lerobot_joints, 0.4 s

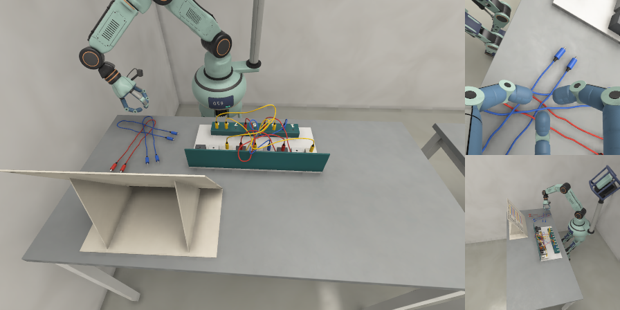R joints 58 33 89 28 79 -57, 301 -339 124, 10 51 -86, 97 -24 -3, 27, tips 0 -21 133, 18 11 133, -19 11 133. Torso joints 255. Base. Camera 1130 -36 688, -67 6 -74, 11 99 -2
{"j1.pos": 58.1, "j2.pos": 33.3, "j3.pos": 89.4, "j4.pos": 28.1, "j5.pos": 79.0, "j6.pos": -56.7, "grip.pos": 19, "thumb_x.pos": 0.0, "thumb_y.pos": -21.4, "thumb_z.pos": 132.7, "index_x.pos": 18.2, "index_y.pos": 10.9, "index_z.pos": 132.7, "middle_x.pos": -18.6, "middle_y.pos": 10.9, "middle_z.pos": 132.7, "t1.pos": 255.0, "forward.pos": 0.0, "left.pos": 0.0, "turn_left.pos": 0.0}

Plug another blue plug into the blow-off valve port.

{"j1.pos": 52.4, "j2.pos": 40.0, "j3.pos": 82.7, "j4.pos": 29.8, "j5.pos": 81.0, "j6.pos": -79.4, "grip.pos": 19, "thumb_x.pos": 0.0, "thumb_y.pos": -21.3, "thumb_z.pos": 132.7, "index_x.pos": 18.4, "index_y.pos": 11.0, "index_z.pos": 132.9, "middle_x.pos": -18.8, "middle_y.pos": 11.1, "middle_z.pos": 132.9, "t1.pos": 255.0, "forward.pos": 0.1, "left.pos": 0.2, "turn_left.pos": 0.0}
